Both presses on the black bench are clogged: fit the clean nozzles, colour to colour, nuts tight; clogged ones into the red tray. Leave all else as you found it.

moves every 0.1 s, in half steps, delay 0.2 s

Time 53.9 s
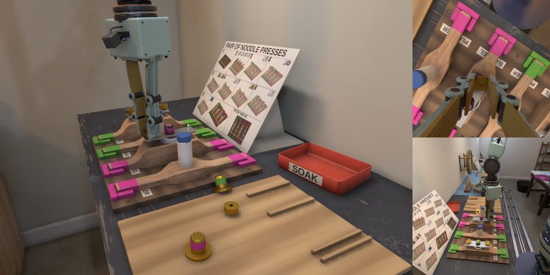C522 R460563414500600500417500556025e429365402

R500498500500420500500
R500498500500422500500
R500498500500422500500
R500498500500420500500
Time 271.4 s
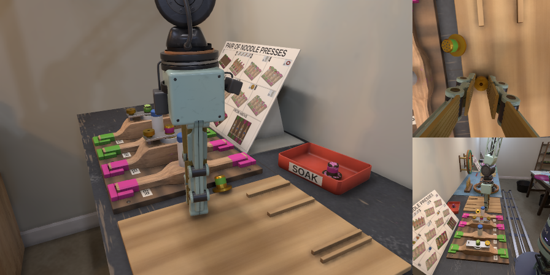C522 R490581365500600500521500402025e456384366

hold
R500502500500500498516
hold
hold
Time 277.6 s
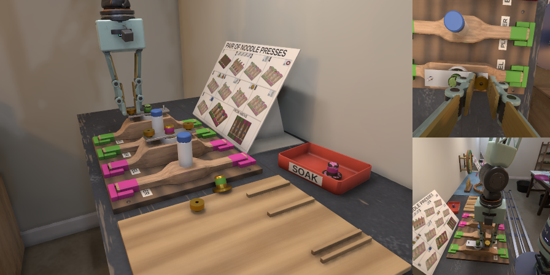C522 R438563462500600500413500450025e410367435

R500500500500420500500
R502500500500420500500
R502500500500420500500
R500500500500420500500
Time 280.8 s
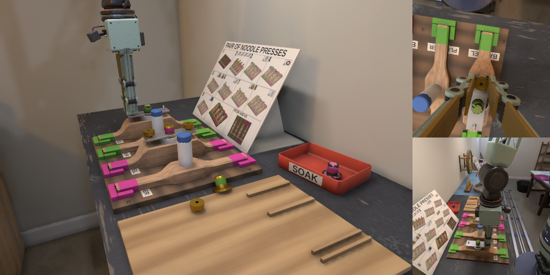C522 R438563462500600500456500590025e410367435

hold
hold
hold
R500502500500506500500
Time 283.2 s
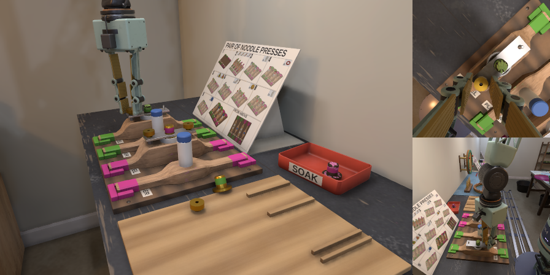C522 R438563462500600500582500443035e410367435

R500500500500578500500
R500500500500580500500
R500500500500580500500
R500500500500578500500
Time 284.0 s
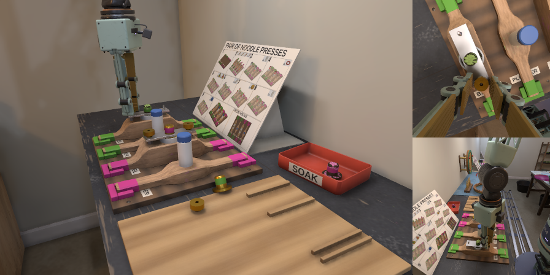C522 R438563462500600500475500403035e410367435

R500500500500578500500
R500500500500578500500
R500500500500578500500
R500500500500578500500
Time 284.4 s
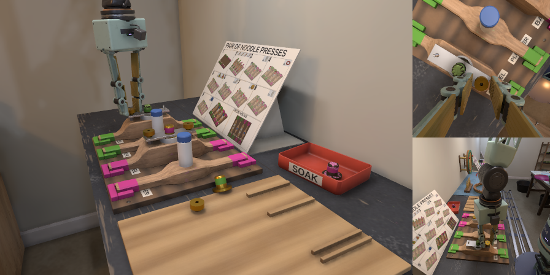C522 R438563462500600500424500435035e410367435

R500500500500578500500
R500500500500578500500
R500500500500578500500
R500500500500576500500
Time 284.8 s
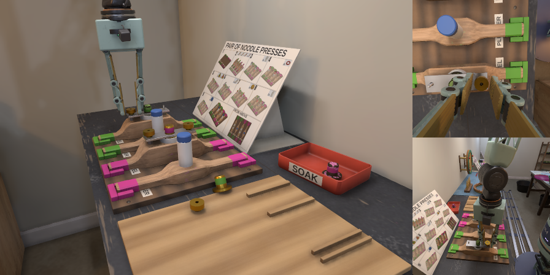C522 R438563462500600500400500491035e410367435

R500500500500570500500
R500500500500558500500
R500500500500534500500
hold
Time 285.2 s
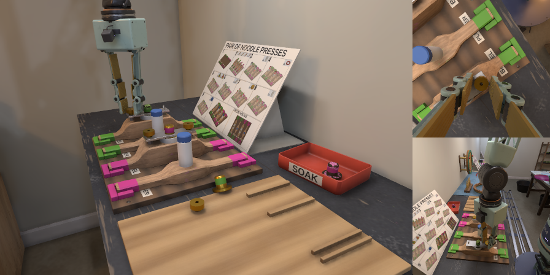C522 R438563462500600500409500542035e410367435

hold
R500500500500500498480
hold
hold
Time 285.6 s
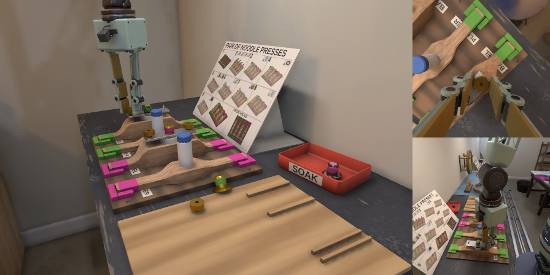C522 R438563462500600500412500547035e410367435

hold
hold
hold
hold
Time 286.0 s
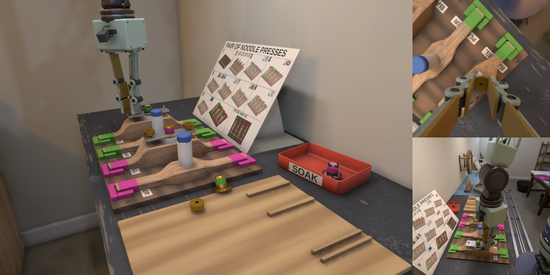C522 R438563462500600500412500547025e410367435

hold
R500500500500474500500
R500500500500446500500
R500498500500432500500
R500498500500426500500
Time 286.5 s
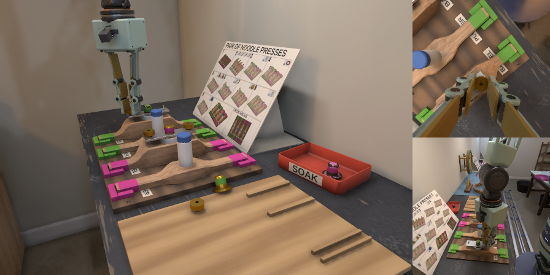C522 R438563462500600500404500528025e410367435

R500498500500422500500
R500498500500422500500
R500500500500422500500
R500500500500422500500
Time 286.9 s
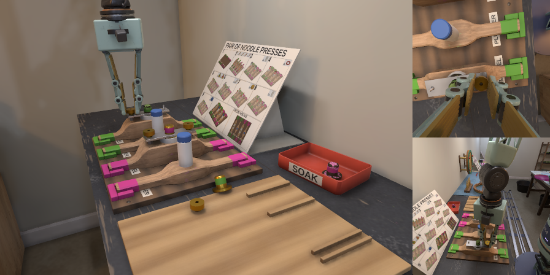C522 R438563462500600500405500470025e410367435

R500500500500420500500
R500498500500420500500
R500500500500422500500
R500500500500422500500
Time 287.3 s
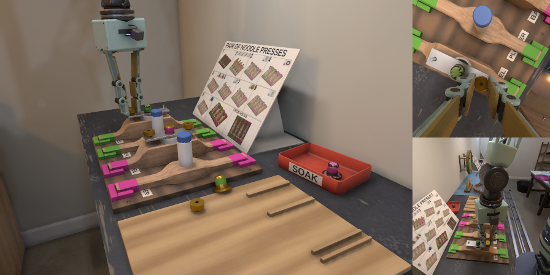C522 R438563462500600500440500420025e410367434

R500500500500422500500
R500498500500422500500
R502500500500422500500
R502500500500422500500
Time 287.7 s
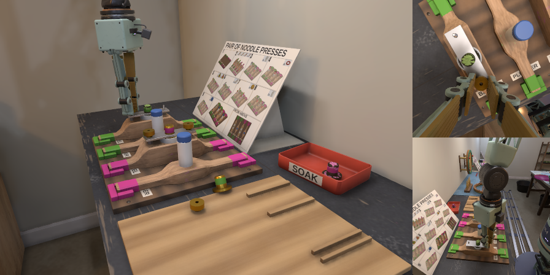C522 R438563462500600500496500400025e410367434

R500500500500422500500
R500500500500420500500
R500500500500420500500
R500500500500422500500
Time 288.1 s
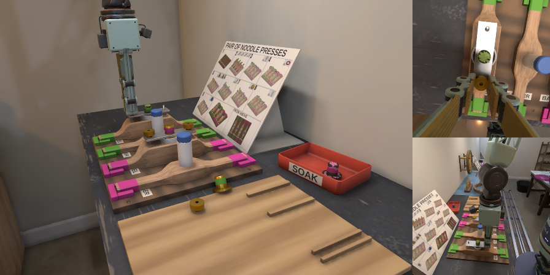C522 R438563462500600500554500416025e410367434

R500500500500422500500
R500500500500422500500
R500500500500422500500
R500500500500422500500
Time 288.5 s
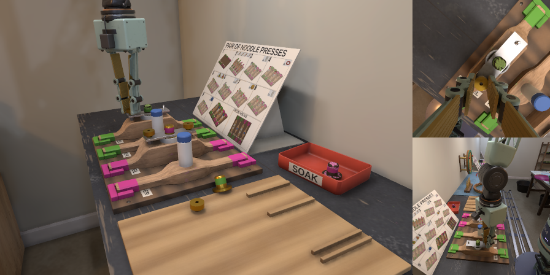C522 R438563462500600500592500462025e410367434

R500500500500422500500
R500500500500422500500
R500500500500422500500
R500500500500422500500
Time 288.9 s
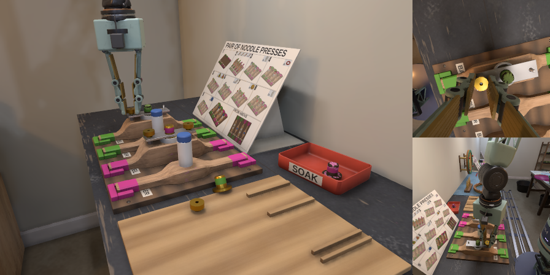C522 R438563462500600500598500522025e410367435

R498500500500422500500
R498500500500420500500
R500500500500422500500
R500500500500422500500
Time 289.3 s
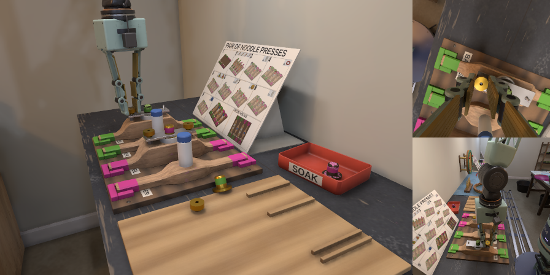C522 R438563462500600500568500574025e410367435

R500500500500422500500
R500500500500420500500
R500500500500420500500
R500500500500424500500
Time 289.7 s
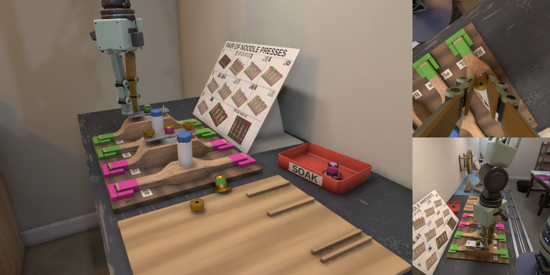C522 R438563462500600500513500599025e410367435

R500500500500430500500
R500500500500440500510
R500500500500466500500
hold
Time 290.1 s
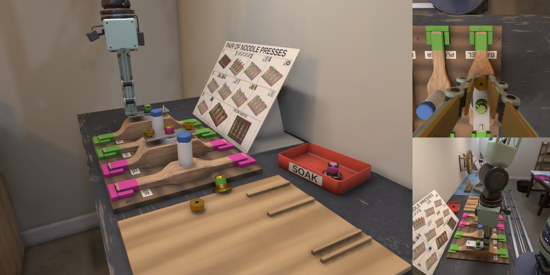C522 R438563462500600500460500592025e410367435

hold
R500500500500506500500
R500500500500526500500
R500500500500550500500
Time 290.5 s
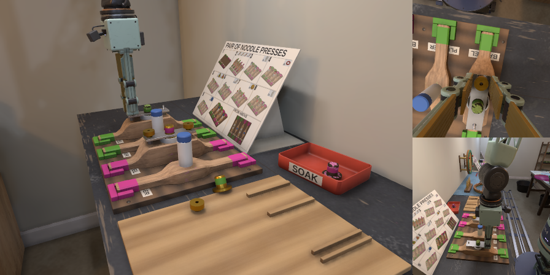C522 R438563462500600500458500591035e410367435

R500500500500568500500
R500500500500576500500
R500500500500576500500
R500500500500576500500
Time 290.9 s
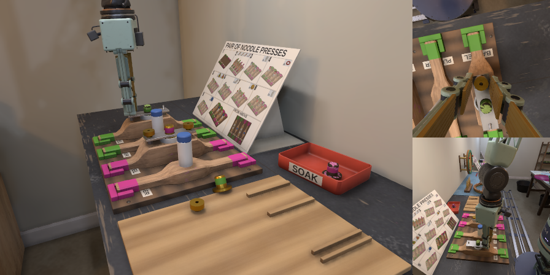C522 R438563462500600500504500600035e410367435

R500500500500578500500
R500500500500578500500
R500500500500578500500
R500500500500580500500
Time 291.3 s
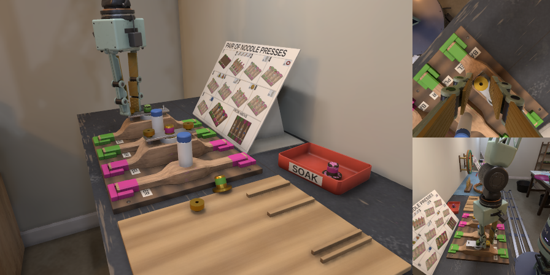C522 R438563462500600500560500580035e410367435

R500500500500580500500
R500500500500578500500
R500500500500576500500
R500500500500576500500
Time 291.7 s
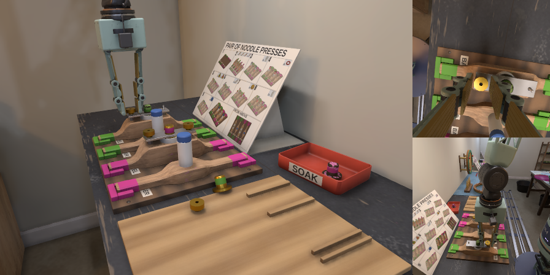C522 R438563462500600500595500531035e410367435

R500500500500576500500
R500500500500578500500
R500500500500578500500
R500500500500576500500
